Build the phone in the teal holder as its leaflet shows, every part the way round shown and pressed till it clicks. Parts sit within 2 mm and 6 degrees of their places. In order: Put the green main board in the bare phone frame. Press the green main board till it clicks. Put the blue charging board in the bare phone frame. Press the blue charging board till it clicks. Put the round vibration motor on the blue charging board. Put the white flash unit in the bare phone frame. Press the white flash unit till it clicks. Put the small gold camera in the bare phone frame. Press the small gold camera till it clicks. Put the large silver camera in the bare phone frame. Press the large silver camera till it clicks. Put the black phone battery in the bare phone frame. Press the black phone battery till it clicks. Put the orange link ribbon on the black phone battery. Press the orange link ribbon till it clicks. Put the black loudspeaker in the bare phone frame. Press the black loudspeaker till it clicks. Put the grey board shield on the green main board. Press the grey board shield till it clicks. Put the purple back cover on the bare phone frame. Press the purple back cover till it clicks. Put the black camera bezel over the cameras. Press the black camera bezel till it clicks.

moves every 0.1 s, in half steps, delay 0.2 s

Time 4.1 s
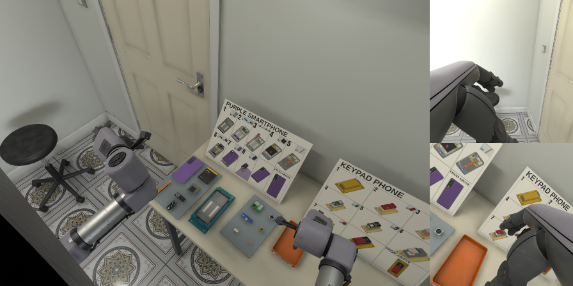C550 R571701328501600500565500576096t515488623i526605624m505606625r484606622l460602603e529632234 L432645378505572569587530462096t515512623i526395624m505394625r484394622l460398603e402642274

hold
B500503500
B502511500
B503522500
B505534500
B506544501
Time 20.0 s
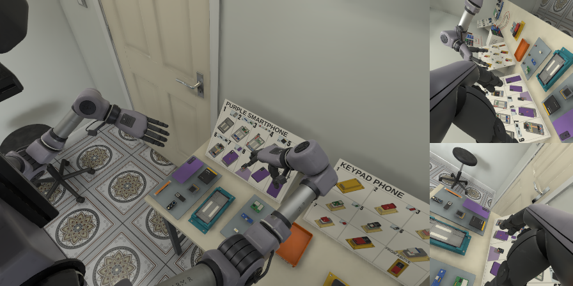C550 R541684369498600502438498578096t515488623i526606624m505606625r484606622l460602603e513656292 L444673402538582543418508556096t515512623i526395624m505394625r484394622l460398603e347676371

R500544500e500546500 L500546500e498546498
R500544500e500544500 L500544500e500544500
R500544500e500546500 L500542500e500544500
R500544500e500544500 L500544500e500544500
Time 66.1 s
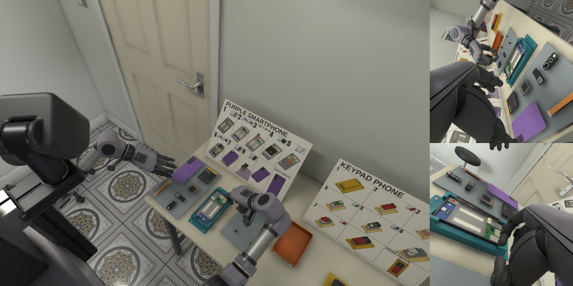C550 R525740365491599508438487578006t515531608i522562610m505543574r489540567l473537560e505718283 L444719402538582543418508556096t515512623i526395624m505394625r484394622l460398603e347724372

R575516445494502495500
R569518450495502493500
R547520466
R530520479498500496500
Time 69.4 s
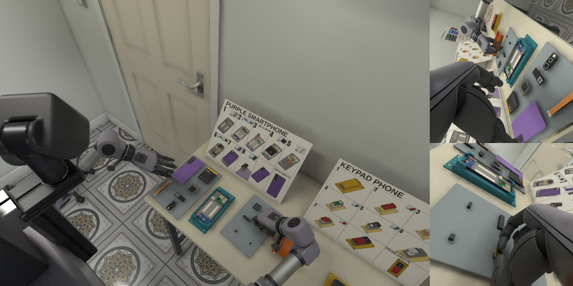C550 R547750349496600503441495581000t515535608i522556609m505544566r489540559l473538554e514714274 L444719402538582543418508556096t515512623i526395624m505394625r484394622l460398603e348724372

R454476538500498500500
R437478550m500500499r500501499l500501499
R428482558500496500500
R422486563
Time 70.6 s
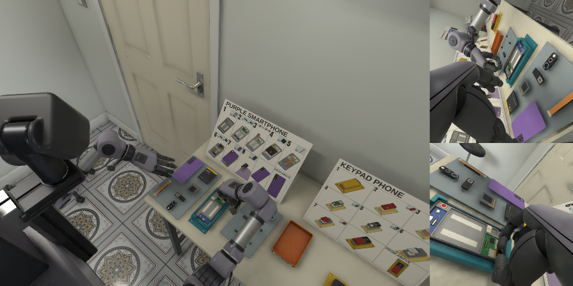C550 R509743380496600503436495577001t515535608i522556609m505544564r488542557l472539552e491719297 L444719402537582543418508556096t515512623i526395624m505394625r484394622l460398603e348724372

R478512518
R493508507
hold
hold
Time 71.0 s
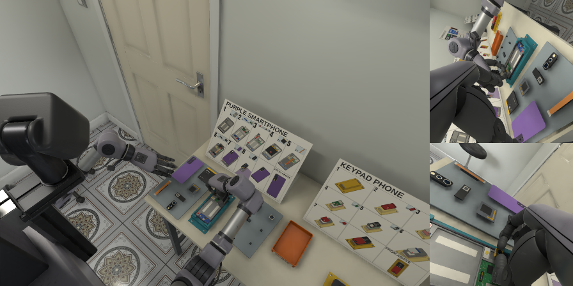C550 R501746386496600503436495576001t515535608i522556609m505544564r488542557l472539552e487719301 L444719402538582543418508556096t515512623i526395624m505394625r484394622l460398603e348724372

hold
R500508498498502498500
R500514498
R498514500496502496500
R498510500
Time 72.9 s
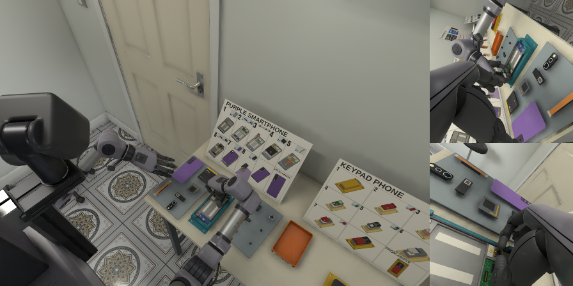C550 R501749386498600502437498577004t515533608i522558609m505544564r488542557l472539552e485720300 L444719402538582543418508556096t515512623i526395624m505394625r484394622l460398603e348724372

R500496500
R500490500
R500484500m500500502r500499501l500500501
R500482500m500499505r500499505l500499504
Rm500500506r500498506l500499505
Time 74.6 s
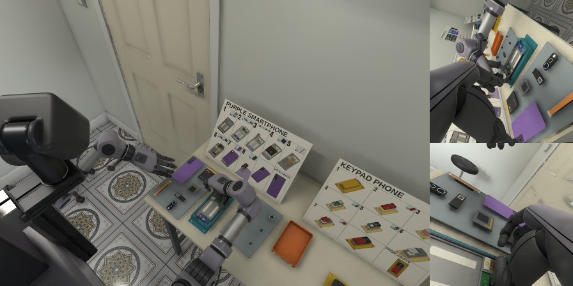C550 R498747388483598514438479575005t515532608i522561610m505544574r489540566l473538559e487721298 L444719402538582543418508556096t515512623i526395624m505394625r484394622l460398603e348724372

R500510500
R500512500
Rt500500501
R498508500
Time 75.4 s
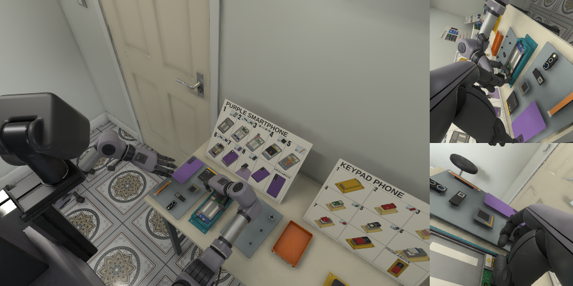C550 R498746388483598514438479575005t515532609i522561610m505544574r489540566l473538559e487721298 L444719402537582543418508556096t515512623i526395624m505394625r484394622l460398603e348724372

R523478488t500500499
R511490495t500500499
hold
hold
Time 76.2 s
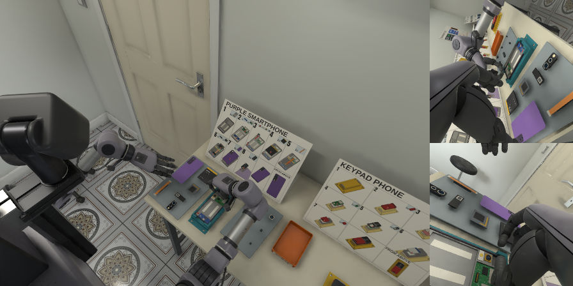C550 R506741384485598513438480576007t515531608i522562610m505544574r489540566l473538559e493719297 L444719402538582543418508556096t515512623i526395624m505394625r484394622l460398603e348724372

R598496459495504493500
R598498459495504493500
R598502459493502493500
R596506461495502493500
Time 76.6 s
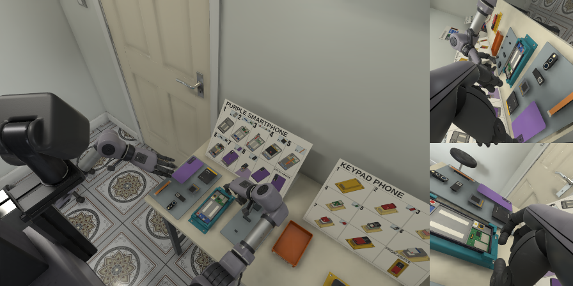C550 R525739376489599510439485578011t515528608i522565610m505544574r489540566l473538559e504713293 L444719402538582543418508556096t515512623i526395624m505394625r484394622l460398603e348724372

R596508461495504493500
R598512459495504493500
R590514462495502493500
R579518467495502493500
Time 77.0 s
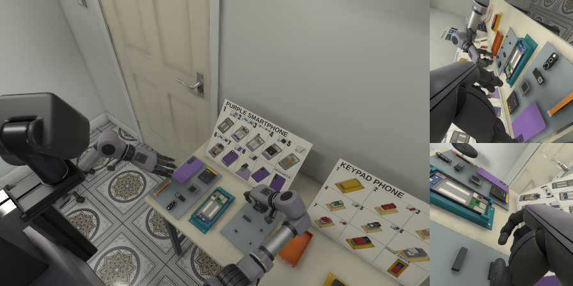C550 R545741368493600506440491579011t515528608i522565610m505544574r489540566l473538559e515704290 L444719402538582543418508556096t515512623i526395624m505394625r484394622l460398603e347724372

R558520477
R538520483496502496500
R517514494
hold
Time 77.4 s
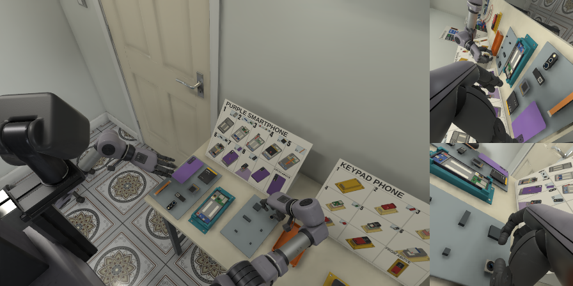C550 R558745362496600503441495580011t515528608i522565610m505544574r489540566l473538559e521696290 L444719402538582543418508556096t515512623i526395624m505394625r484394622l460398603e348724372

hold
hold
R500500500
R500502500
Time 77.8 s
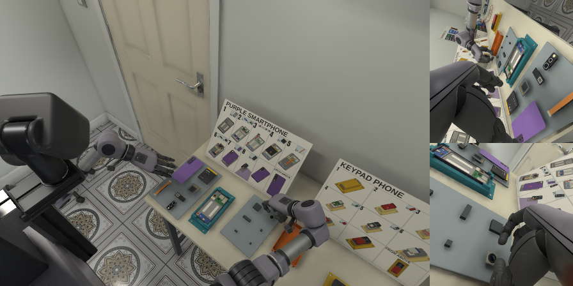C550 R559746362496600503441496580011t515528608i522565610m505544574r489540566l473538559e521695290 L444719402538582543418508556096t515512623i526395624m505394625r484394622l460398603e348724372

R500506500
R500512500
R500522500
R502528500
R500522500
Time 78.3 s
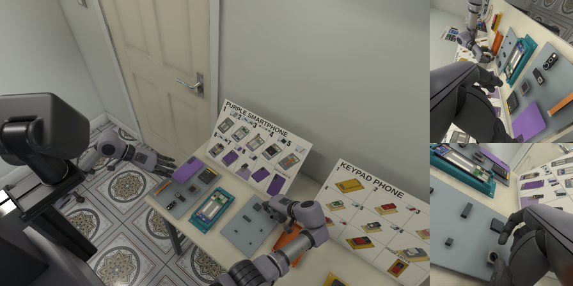C550 R559748362496600503441496580011t515528608i522565610m505544574r489540566l473538559e521695290 L444719402538582543418508556096t515512623i526395624m505394625r484394622l460398603e348724372

R500510500
R500504500
hold
Rt500505500i499496499
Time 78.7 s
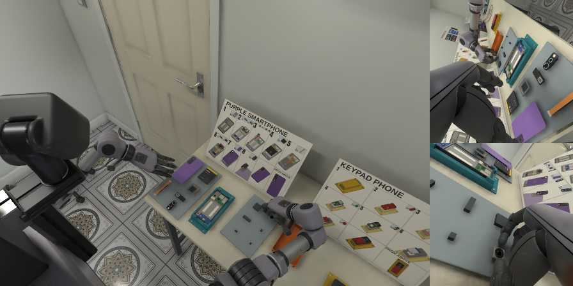C550 R559751362496600503441496580011t515528608i522565610m505544574r489540566l473538559e521694291 L444719402538582543418508556096t515512623i526395624m505394625r484394622l460398603e348724372

Rt500506500i499495499
Ri499495500
Ri499495500
Rt500498500i500499500
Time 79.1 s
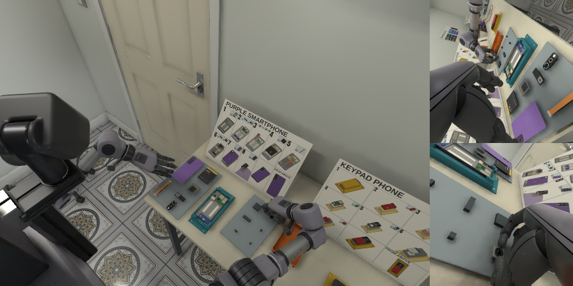C550 R559751362496600503441496580004t515533608i522560610m505544574r489540566l473538559e521694291 L444719402538582543418508556096t515512623i526395624m505394625r484394622l460398603e348724372

Rt501501499i500497498m500500499r500500499l500500499
Rt501502498m500500497r500500497l500500497
Rt501504498i500496498
Rm500500497r500500497
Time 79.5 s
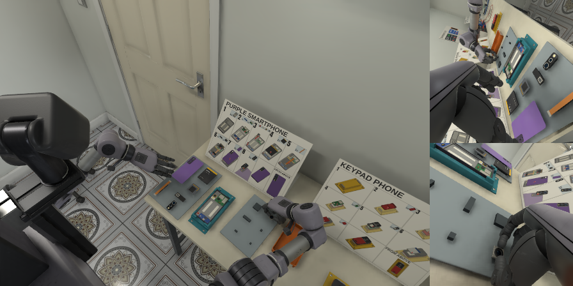C550 R559751362496600503441496580004t515532608i522559609m505544573r489540565l473538558e521694291 L444719402538582543418508556096t515512623i526395624m505394625r484394622l460398603e348724372

Rm500500497r500500497l500500498
Rm500500497l500500498
Rm500500497r500500497l500500498
Rm500500497l500500498
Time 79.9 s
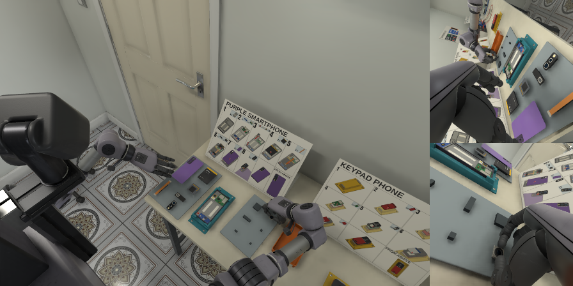C550 R559751362496600503441496580004t515532608i522559609m505544569r489540561l473538555e521694291 L444719402538582543418508556096t515512623i526395624m505394625r484394622l460398603e348724372

R500498500
R500494500m500500497r500501498l500501498
R496488502
R491480505
R475476512
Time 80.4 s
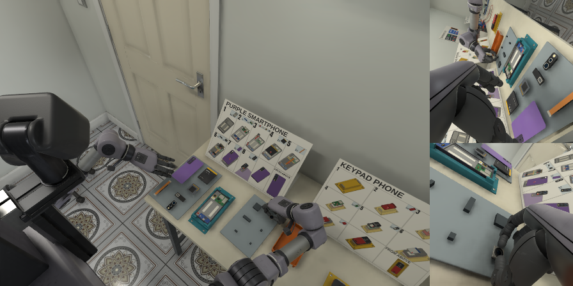C550 R559750362496600503441496580004t515532608i522559609m505544565r488541558l473538553e521695291 L444719402538582543418508556096t515512623i526395624m505394625r484394622l460398603e348724372

R454474522500498500500
R433478532
R418480541500496500500
R412486544
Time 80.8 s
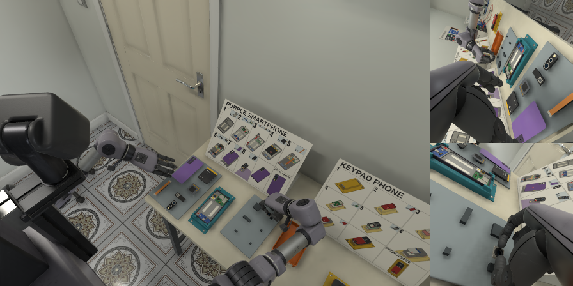C550 R553745365497600503440496580004t515532608i522559609m505544564r488541557l473539552e516702290 L444719401538582543418508556096t515512623i526395624m505394625r484394622l460398603e348724372

R407488546
R405492547500496502500
R405494547
R407498546500496500500
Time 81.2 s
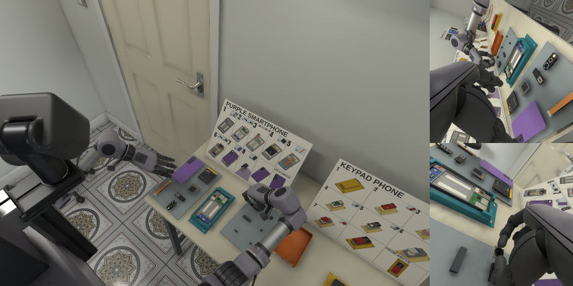C550 R534742374497600503439496579004t515532608i522559609m505544564r488541557l473539552e506710295 L444719402537582543418508556096t515512623i526395624m505394625r484394622l460398603e348724372

R409500546
R412506542502498502500
R424508537502498502500
R441512529
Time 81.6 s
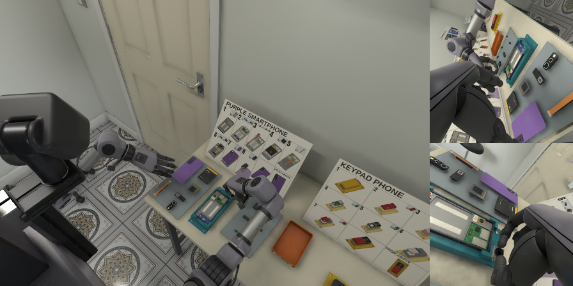C550 R515742384497600503437496578004t515532608i522559609m505544564r488541557l473539552e495714301 L444719402537582543418508556096t515512623i526395624m505394625r484394622l460398603e348724372

R464512519500498500500
R481512508
hold
hold
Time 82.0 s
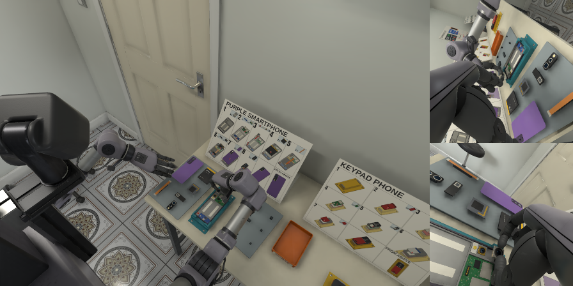C550 R505744389497600503436496577004t515532608i522559609m505544564r488541557l473539552e489716303 L444719402537582543418508556096t515512623i526395624m505394625r484394622l460398603e348724372

hold
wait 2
R500508502498498502500
R500514502498496502500
R502514502498496502500t500503500m500501500r500501500l500501500
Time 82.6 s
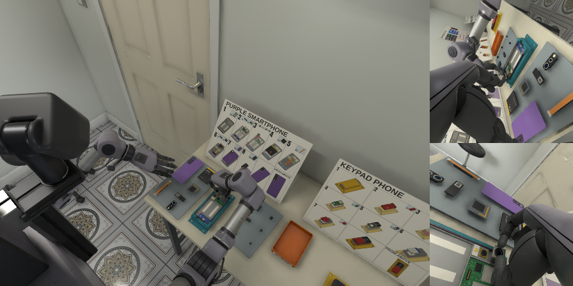C550 R504745389496600503436495577004t515532608i522559609m505544564r488541557l473539552e489716303 L444719402538582543418508556096t515512623i526395624m505394625r484394622l460398603e348724372

R502510500
R500504500500498502500
R500502500t500505498i499496498
hold
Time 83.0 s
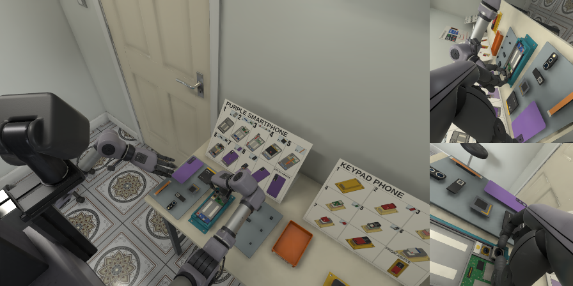C550 R504748389495600501434496575005t515532609i522559609m505545564r488542557l472539552e490715304 L444719402538582543418508556096t515512623i526395624m505394625r484394622l460398603e348724372

hold
hold
hold
R500502500
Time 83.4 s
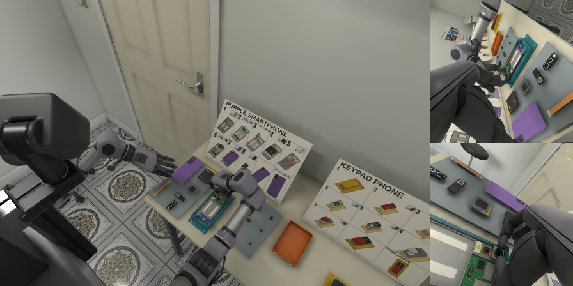C550 R504748389494600502434495575005t515532609i522559609m505545564r488542557l472540552e490715304 L444719402538582543418508556096t515512623i526395624m505394625r484394622l460398603e348724372

Rt501504499i500497499
Rt500501500i500499500
Rt500499500i500501500
hold
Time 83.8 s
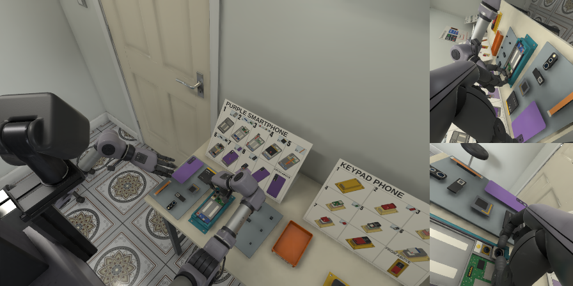C550 R504748389494600502434495575005t515532609i522559610m505545564r488542557l472540552e490715304 L444719402538582543418508556096t515512623i526395624m505394625r484394622l460398603e348724372

Rt500498500i500501500
Rt500497500i500503500m500499504r500499503l500499503
Rt500498500i500503500m500500506r500499505l500499504
Rm500500506r500499505l500498505
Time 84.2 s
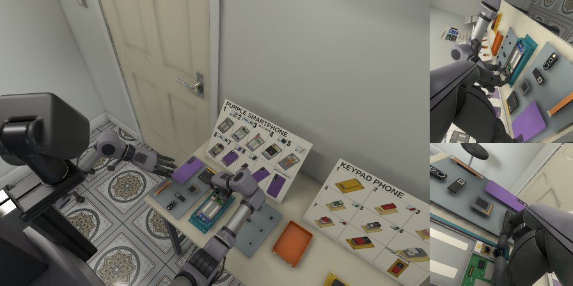C550 R504748389494600502434495575006t515531609i522560609m505545564r488542557l472540552e490715304 L444719402538582543418508556096t515512623i526395624m505394625r484394622l460398603e348724372

Rt501500500m500500506r500499505l500499504
R500496500m500499504r500499504
R500490500l500500502
R500484500m500500501
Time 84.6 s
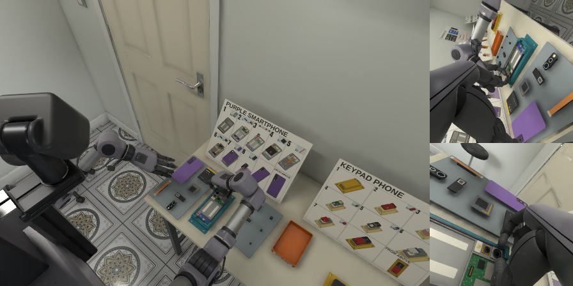C550 R504748389494600502434495575009t515529609i522563609m505544572r489540564l473538558e490715304 L444719402538582543418508556096t515512623i526395624m505394625r484394622l460398603e348724372

R500484500
R500490500
R498496500498500500500
hold
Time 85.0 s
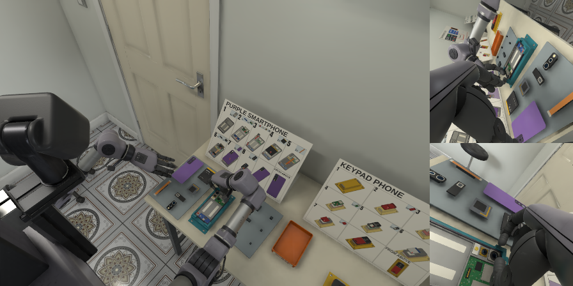C550 R504745389494600502434495575009t516530609i522563609m505544574r489540566l473538559e490714304 L444719402538582543418508556096t515512623i526395624m505394625r484394622l460398603e348724372

R500500500
R500500500502500502500
R491502507509502509500
R483506512517504516500
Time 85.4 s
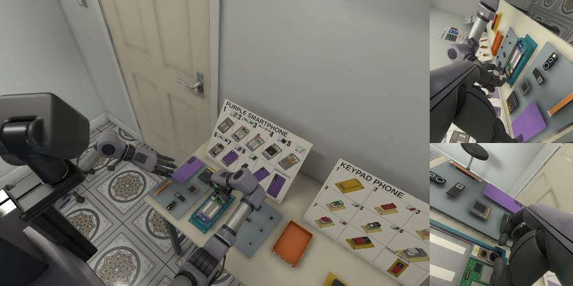C550 R504745389495600501434496575009t516530609i522563609m505544574r489540566l473538559e490714305 L444719402538582543418508556096t515512623i526395624m505394625r484394622l460398603e348724372

R483510510517506516500
R489510505513504511500
R496510504507502507500
R500510502
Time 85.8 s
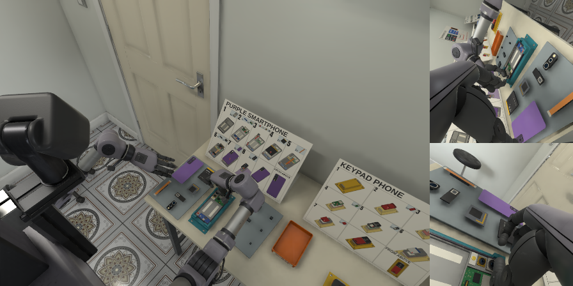C550 R501746392486598511437483576009t516530609i522563609m505544574r489540566l473538559e489717302 L444719402538582543418508556096t515512623i526395624m505394625r484394622l460398603e348724372

R500510500
R500510500
R500510500
R500512500
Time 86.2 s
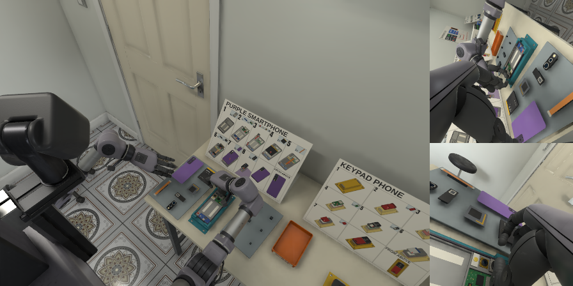C550 R501748392484598513438479575008t516530608i522563609m505544574r489540566l473538559e489717302 L444719402538582543418508556096t515512623i526395624m505394625r484394622l460398603e348724372

hold
R496508500t499499501
R496498500t498498502
R498486498
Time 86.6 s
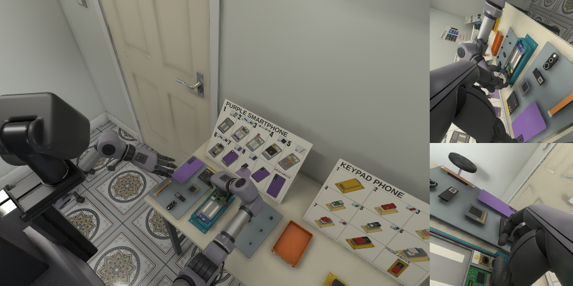C550 R501748392484598513438480576007t517531607i522563609m505544574r489540566l473538559e489717302 L444719402538582543418508556096t515512623i526395624m505394625r484394622l460398603e348724372

R513472491
R527466486
R523476488t500501500
R509490495
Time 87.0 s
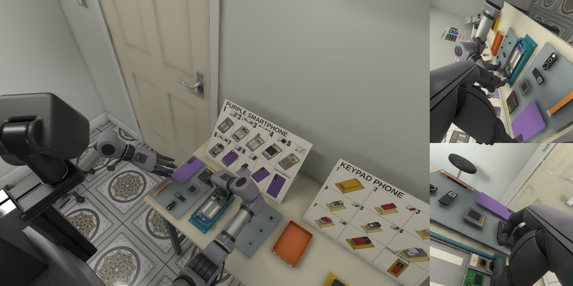C550 R503744391484598513438480575009t515529609i522563609m505544574r489540566l473538559e491717301 L444719402538582543418508556096t515512623i526395624m505394625r484394622l460398603e347724372

hold
hold
R503476484507500487500t500498499i500502500
R505454462516500475500t500495499i500505500
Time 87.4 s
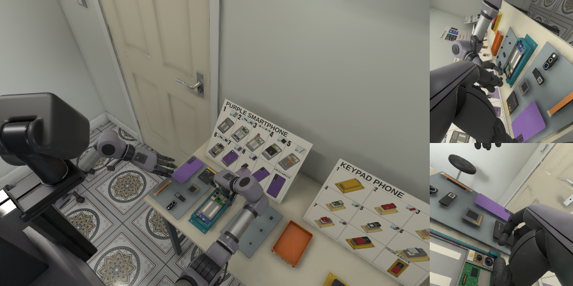C550 R504743390484598513438480575008t515530609i522563609m505544574r489540566l473538559e492716301 L444719402538582543418508556096t515512623i526395624m505394625r484394622l460398603e348724372

R508442432521500470500t500491501i501509500
R514446413519498470500t500489500i501510500
R517448399519498470500t500488502i501511502
R520452395519498470500t500489505i501511506
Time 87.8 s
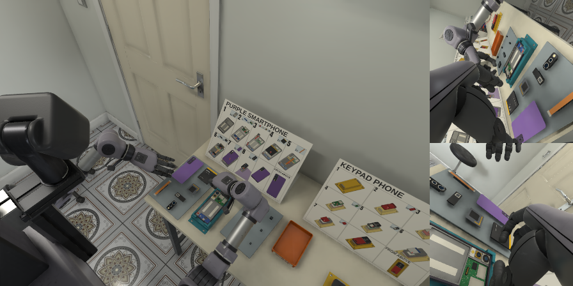C550 R507732378503597525434483573020t515522609i523571610m505544574r489540566l473538559e490724290 L444719402538582543418508556096t515512623i526395624m505394625r484394622l460398603e348724372

R520458393519500470500t500489510i500508509
R520462393517498469500t500489513i501511513
R517470405519498470500t500490510i500510510
R511478425517498471500t500490506i501510506
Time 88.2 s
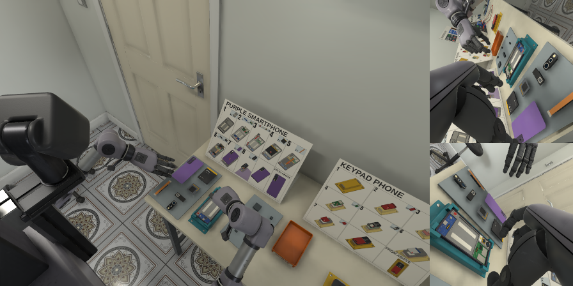C550 R511723358523589538430488571041t515508618i524584620m505544574r489540566l473538559e495729268 L444719402538582543418508556096t515512623i526395624m505394625r484394622l460398603e347724372

R506488456512500481500t500490502i501510501
Rt500490500i501511500
Rt501491499i501510499
R500500502t501493498
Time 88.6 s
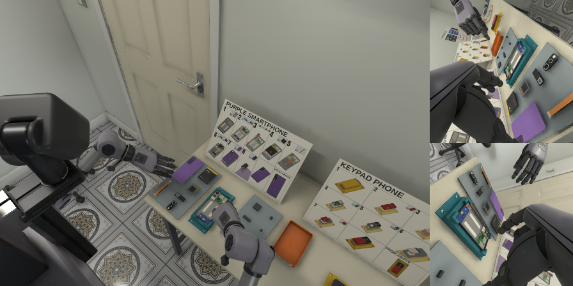C550 R513719348535582546429492569061t515495624i525599625m505544574r489540566l473538559e500728251 L444719401538582543418508556096t515512623i526395624m505394625r484394622l460398603e348724372

Rt500495499
Ri500501500 B500499500
B501493500
B502479500
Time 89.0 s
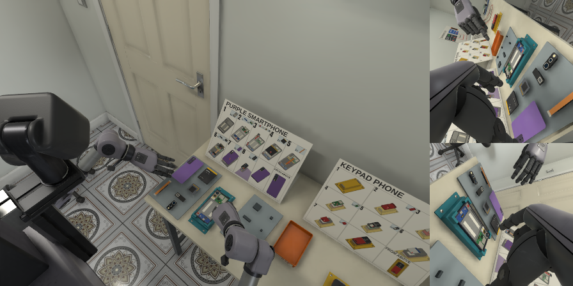C550 R513719348535582546429492569072t515487623i526605625m505544574r489540566l473538559e500728251 L444719401538582543418508556096t515512623i526395624m505394625r484394622l460398603e348724372

B503463500
B504449500
B505444500
B505445500
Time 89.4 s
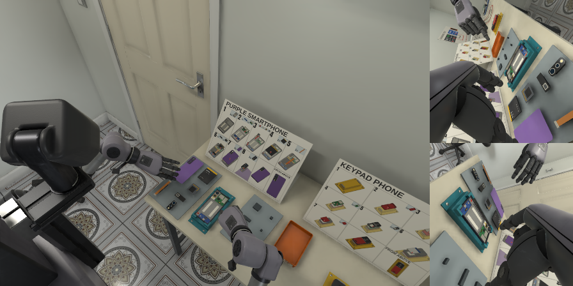C550 R526719339535582546429492570072t515487623i526605625m505544574r489540566l473538559e510728244 L457719392538582543418508556096t515512623i526395624m505394625r484394622l460398603e358724364

B504456500
B503468500
hold
hold
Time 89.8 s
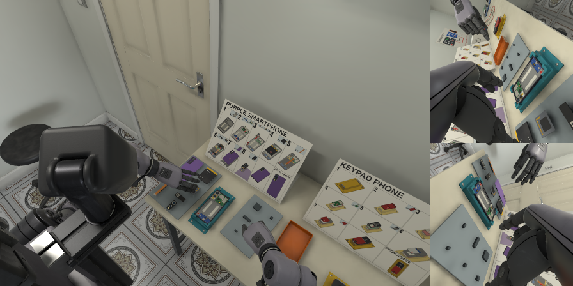C550 R541719328535582546429492569072t515487623i526605625m505544574r489540566l473538559e526728233 L472719382538582543418508556096t515512623i526395624m505394625r484394622l460398603e374724353

R493502505
hold
hold
hold
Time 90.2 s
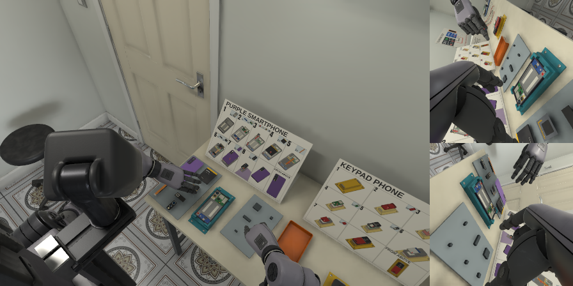C550 R539719330535582546429491569072t515487623i526605625m505544574r489540566l473538559e526728233 L470719384537582543418508556096t515512623i526395624m505394625r484394622l460398603e374724353

hold
hold
Lm500501500
Lm500515500r501508501l500501501
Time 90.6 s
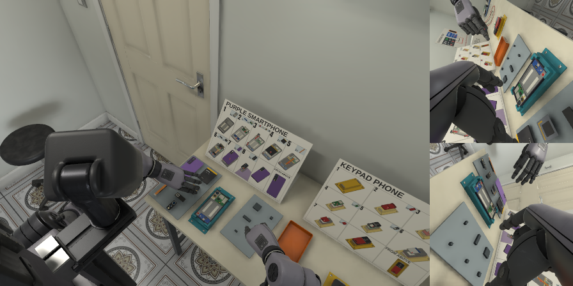C550 R540719329535582546429491569072t515487623i526605625m505544574r489540566l473538559e526728233 L470719383538582543418508556096t515512623i526395624m505394625r484394622l460398603e374724353

Lm500547485r503538496l504520506
Li500501500m500556465r505563470l511551498
Lm500544453r504555450l512562471
Lm500519463r502529453l508542452
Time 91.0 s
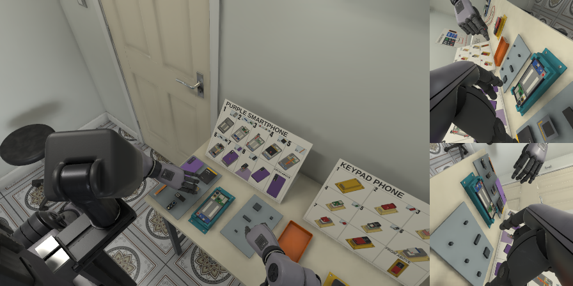C550 R540719329535582546429492569072t515487623i526605625m505544574r489540566l473538559e526728233 L471719383538582543418508556081t515512623i526395625m505438612r487432617l465420609e374724353

Lr500505472l503516461
hold
Lr500499495l500500495
L509506511t500497501i499508501r500500498l500499497
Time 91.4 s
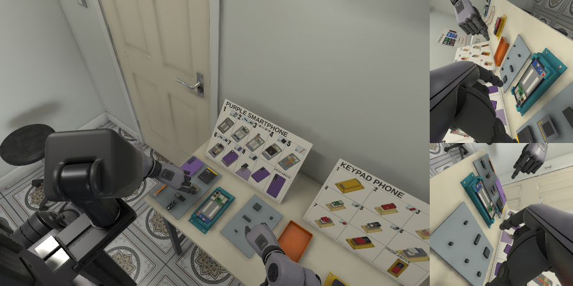C550 R540719329535582546429492569072t515487623i526605625m505544574r489540566l473538559e526728233 L471719383538582543418508556071t515512623i526396624m505456575r489460568l473463563e374724353

L523518530498500502500t500493501i499511501
L541532554496502502500t500490501i499513501
L556542571496502504500t500489500i500506500
L561548580496502504500t500493500i500505500
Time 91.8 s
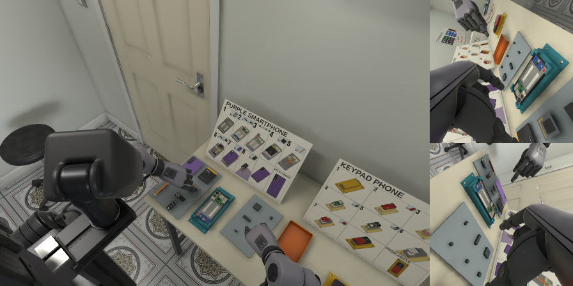C550 R540719329535582546429492570072t515487623i526605625m505544574r489540566l473538559e526728233 L475723389537583542418508557059t515506624i525406626m505457575r489460566l473462560e381726353

L563552582496502504500t500488501i499513500m500500498r500500499l500500499
L559556578496502504500t500497500i500501500m500500499r500500499
L554556571498500504500t500492500i500506500
L543552556498500504500t500502500i501495500m500500501r500500501
